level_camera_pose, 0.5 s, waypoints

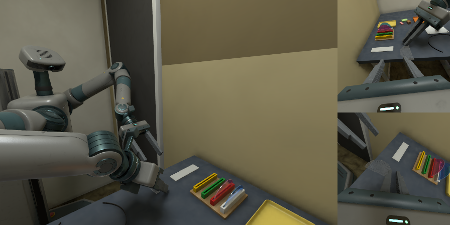R -29 339 416, 41 74 53, 87 -14 -48, 16. L -72 311 562, 58 56 -59, -71 0 -70, 70. Camera 359, 0 23 97, 100 1 0
R493585354541574553587486452016 L482578391558556441429500430070

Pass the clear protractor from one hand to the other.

R492585359541574553587486452016
